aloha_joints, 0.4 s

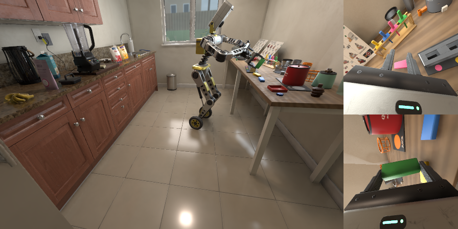R joints 65 38 -76 110 19 -64 -34, 566 -83 945, 83 21 -52, -46 -29 -84, 94. L joints 90 104 -101 131 -151 46 21, 429 445 980, 82 21 -53, -21 -75 -63, 32. Torso joints 385. Base. Camera 665 -1787 1247, -49 71 -50, 84 55 -4
[1.565, 1.815, -1.761, 2.291, -2.627, 0.797, 0.371, 0.29, 1.130, 0.659, -1.332, 1.926, 0.335, -1.113, -0.593, 0.86, 0.385, 0.000, 0.000, 0.000]

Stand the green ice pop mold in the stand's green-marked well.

[1.565, 1.815, -1.761, 2.291, -2.627, 0.796, 0.370, 0.29, 1.248, 0.558, -1.501, 1.705, 0.361, -0.855, -1.013, 0.80, 0.385, 0.000, 0.000, 0.000]
